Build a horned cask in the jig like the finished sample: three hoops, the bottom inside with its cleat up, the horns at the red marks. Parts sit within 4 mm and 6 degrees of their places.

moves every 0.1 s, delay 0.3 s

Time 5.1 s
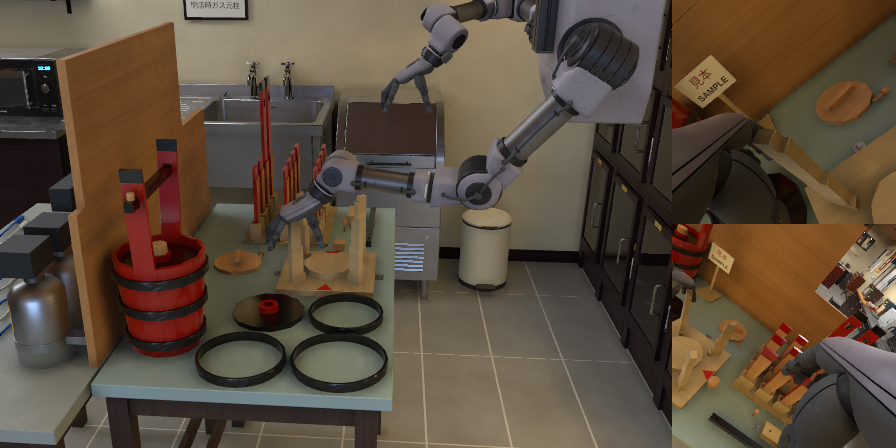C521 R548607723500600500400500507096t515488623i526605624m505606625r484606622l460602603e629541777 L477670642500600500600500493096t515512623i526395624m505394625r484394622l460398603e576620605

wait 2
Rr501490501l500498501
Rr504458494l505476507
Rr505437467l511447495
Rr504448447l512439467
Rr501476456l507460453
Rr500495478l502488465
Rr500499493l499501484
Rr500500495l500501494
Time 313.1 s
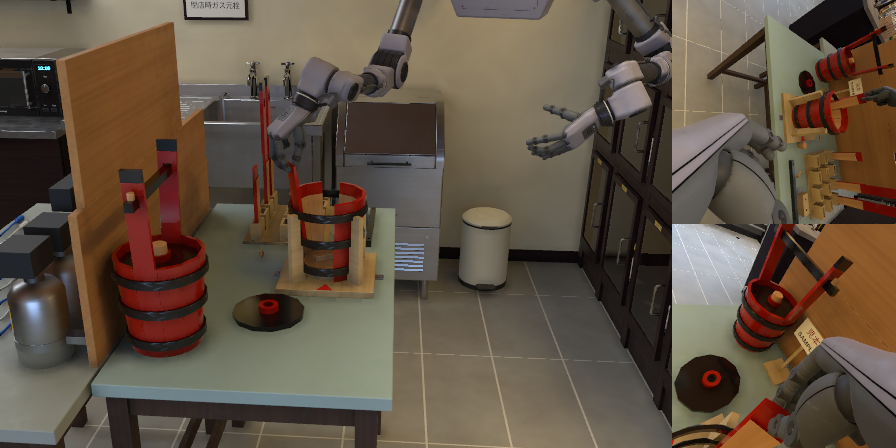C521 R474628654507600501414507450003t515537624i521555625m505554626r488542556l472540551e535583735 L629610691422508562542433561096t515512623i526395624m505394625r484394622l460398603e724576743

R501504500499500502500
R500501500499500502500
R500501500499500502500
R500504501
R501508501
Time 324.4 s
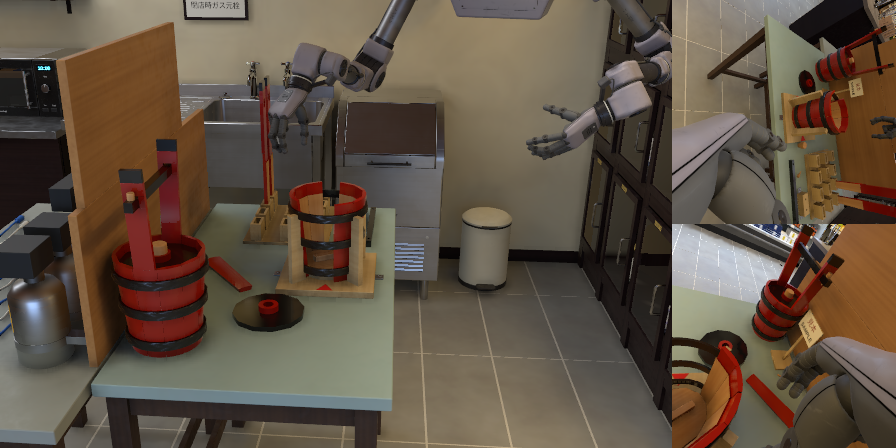C521 R473624691510599500433507426060t515509625i524584626m505584625r489540566l473538559e522592779 L629610691422509562542433561096t515512623i526395624m505394625r484394622l460398603e724576743

R502542530497498499500
R501542530498498499500
R501543530498498499500
R501542528497498499500
R502541528497498499500
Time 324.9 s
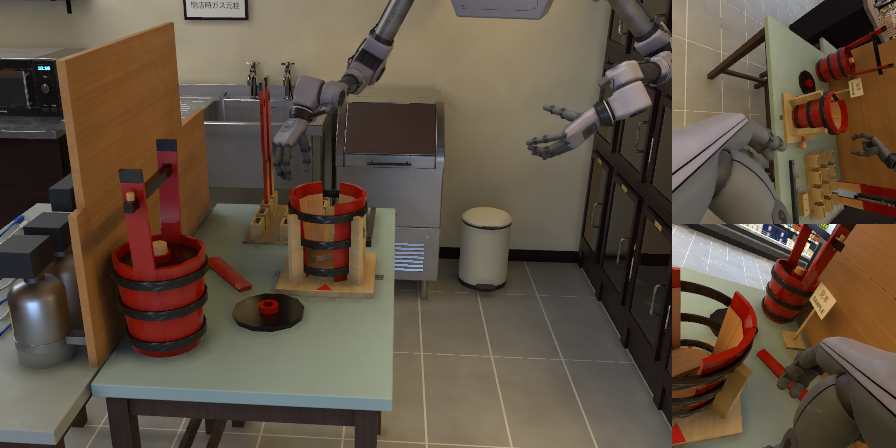C521 R474647707512599495436504423060t515509625i524584626m505584625r489540566l473538559e523590799 L629610691422509562542433561096t515512623i526395624m505394625r484394622l460398603e724576743

R502535523498499499500
R501528517498499499500
R500515508
R500504503
R500500500
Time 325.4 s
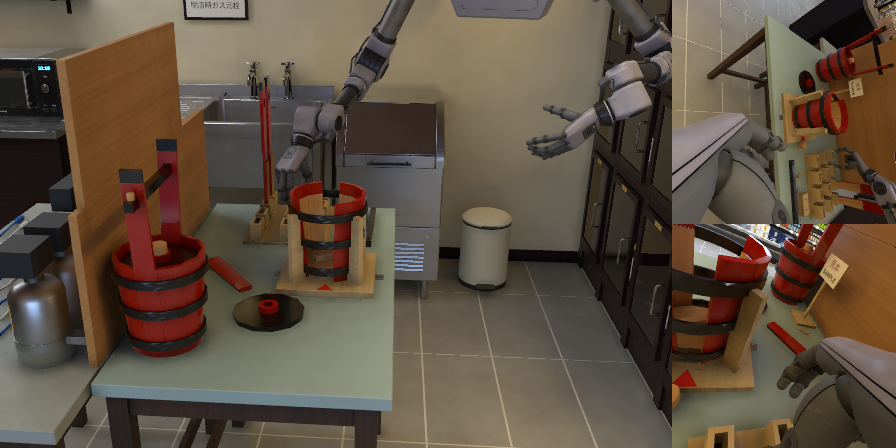C521 R474670722515599491439502421060t515509625i524584626m505584625r489540566l473538559e527590806 L629610691422508562542433561096t515512623i526395624m505394625r484394622l460398603e724576743

hold
hold
B504501498
B512502494
B522503490
B531505487
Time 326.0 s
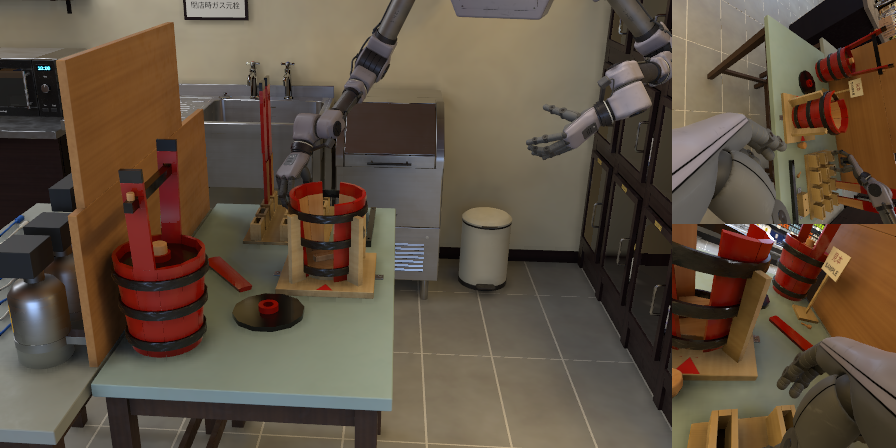C521 R474673725515598490440501420060t515509625i524584626m505584625r489540566l473538559e527590806 L629610691422508562542433561096t515512623i526395624m505394625r484394622l460398603e724576743

B538507483
B546507480
B552508477
B557509475
B561509472
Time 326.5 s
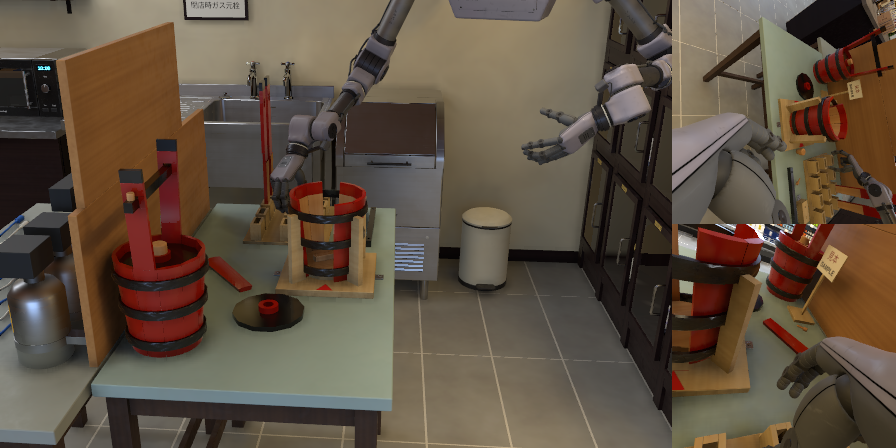C521 R470674718515598489437501423060t515509625i524584626m505584625r489540566l473538559e526590797 L623610678425508565544433560096t515512623i526395624m505394625r484394622l460398603e720576726

B566509470
B566510471
B567510470
B567510470
B565509471
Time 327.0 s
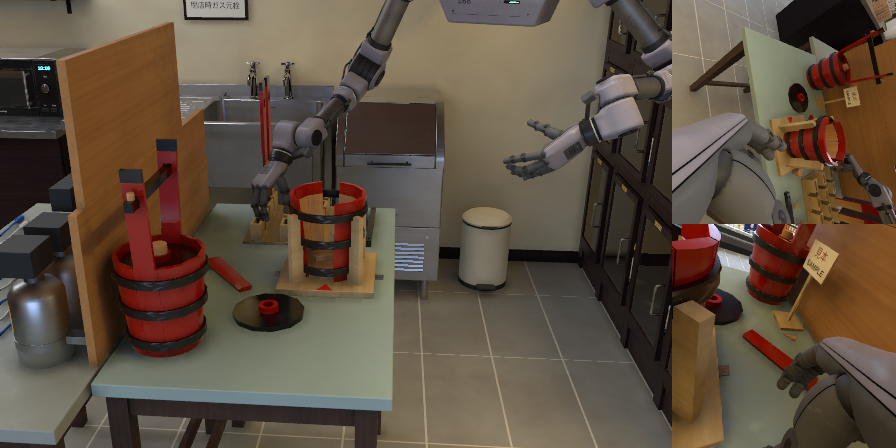C521 R457673700514598488429501429060t515509625i524584626m505584625r489540566l473538559e521590774 L605610645431508572550433555096t515512623i526395624m505394625r484394622l460398603e707576684

B564509471
B560509473
B556509475
B550508478
B542507481
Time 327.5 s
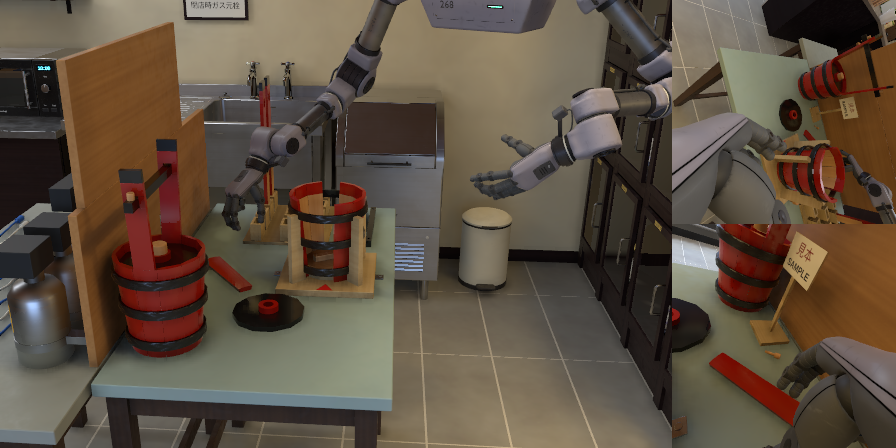C521 R441673683512598486422501438060t515509625i524584626m505584625r489540566l473538559e512590749 L582610611440508580556433549096t515512623i526395624m505394625r484394622l460398603e688576639

B535505484
B527504488
B518503492
B510502496
hold
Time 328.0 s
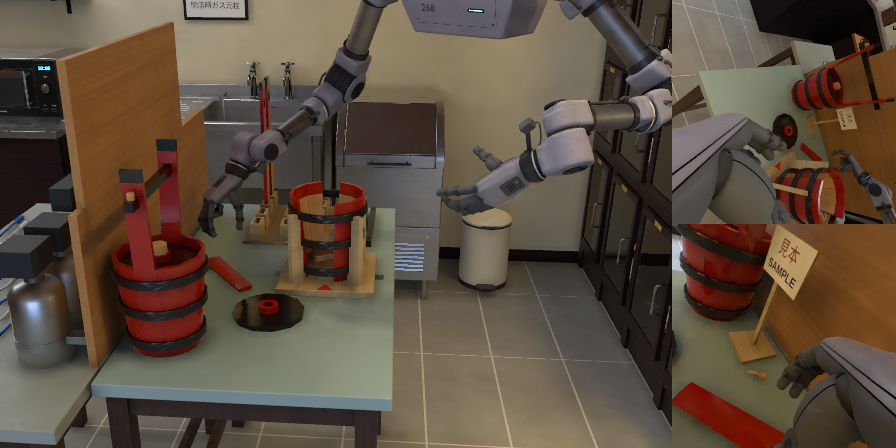C521 R428673672511598486417501445060t515509625i524584626m505584625r489540566l473538559e505590732 L563610589447508584560433544096t515512623i526395624m505394625r484394622l460398603e670576607

hold
hold
hold
hold
hold
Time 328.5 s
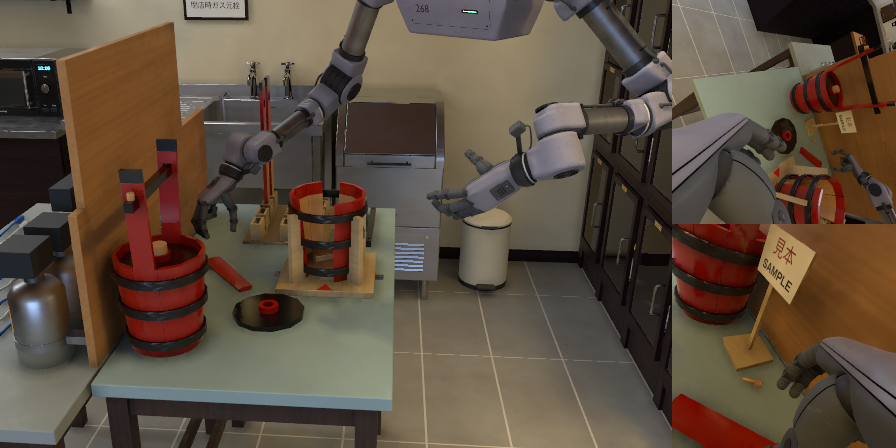C521 R426673670511598486416501446060t515509625i524584626m505584625r489540566l473538559e503590728 L559610585448508585560433543096t515512623i526395624m505394625r484394622l460398603e667576602

R501510500
R502521501
R503529500
R502532501
R502528501
R501522501
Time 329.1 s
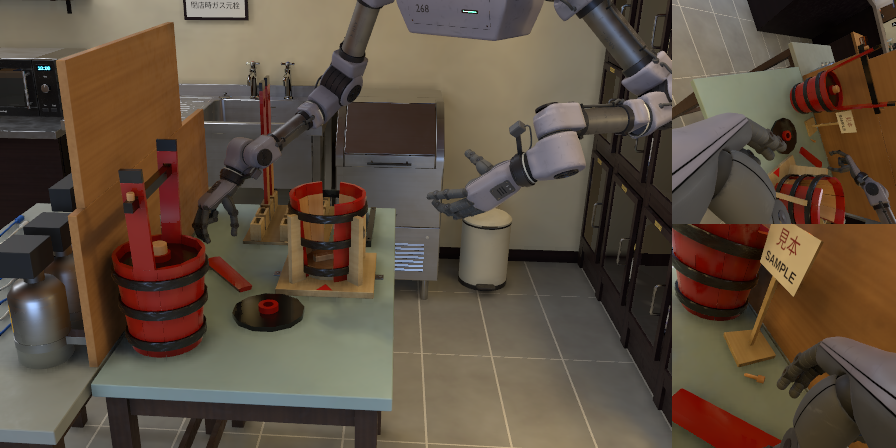C521 R426678670511598485416501446060t515509625i524584626m505584625r489540566l473538559e503591725 L559610585448508585560433543096t515512623i526395624m505394625r484394622l460398603e667576602

R500511500
R500504500
hold
hold
hold
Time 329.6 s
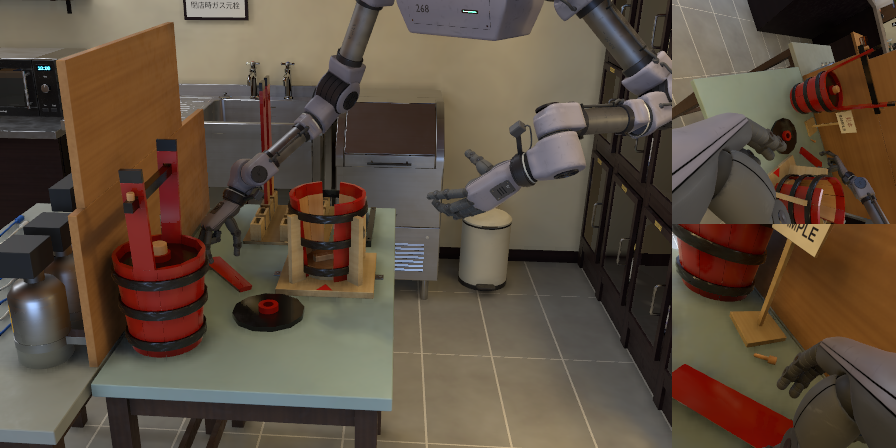C521 R427691670511598485416501446060t515509625i524584626m505584625r489540566l473538559e501594716 L559610585448508585560433543096t515512623i526395624m505394625r484394622l460398603e667576602

hold
hold
R500500501
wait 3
R500510499
R501520499500499500500
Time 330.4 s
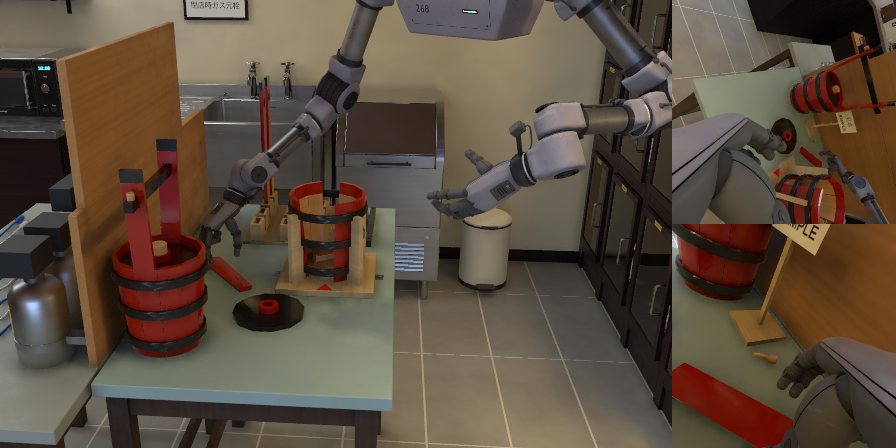C521 R427691671511598486416501446060t515509625i524584626m505584625r489540566l473538559e501594716 L559610585448508585560433543096t515512623i526395624m505394625r484394622l460398603e667576602

R501520498
R500515500
R500508500
hold
hold
